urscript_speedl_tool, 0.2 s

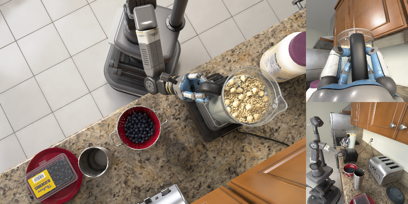R 177 764 119, 64 -73 -24, 29 51 -81, 0, tips 0 -8 117, 8 0 117, 0 5 117, -4 0 117. Camera 1149, 2 99 11, 100 -2 0

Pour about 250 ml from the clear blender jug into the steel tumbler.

speedl(in_tool([0.025, -0.024, 0.033, 0.00, 0.00, 0.00]), a=5)
rq_move(255)
set_thumb([0.000, 0.000, 0.000])
set_index([0.000, 0.000, 0.000])
set_middle([0.000, 0.000, 0.000])
set_ring([0.000, 0.000, 0.000])
